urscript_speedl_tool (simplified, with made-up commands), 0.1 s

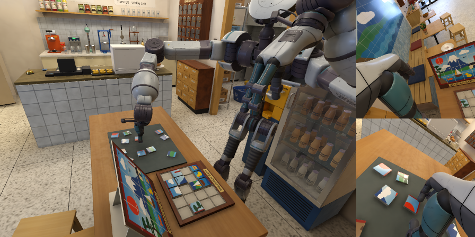R -197 625 917, 0 100 0, -23 0 97, 29, tips 24 24 133, 24 92 135, 9 54 93. L 219 161 422, 0 100 0, 75 0 66, 119, tips 22 14 152, 30 -130 154, 6 -130 154. Base. Camera 666, 2 47 88, 100 -5 0

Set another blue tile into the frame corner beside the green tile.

right: speedl(in_tool([0.029, 0.085, 0.025, 0.04, -0.01, 0.02]), a=5)
right: rq_move(191)
right: set_thumb([0.000, 0.000, 0.000])
right: set_index([0.000, 0.000, 0.000])
right: set_middle([0.000, 0.000, 0.000])
left: speedl(in_tool([0.000, 0.000, 0.000, 0.00, 0.00, 0.00]), a=5)
left: rq_move(0)
left: set_thumb([0.000, 0.000, 0.000])
left: set_index([0.000, 0.000, 0.000])
left: set_middle([0.000, 0.000, 0.000])
set_base([0.000, 0.000, 0.00])
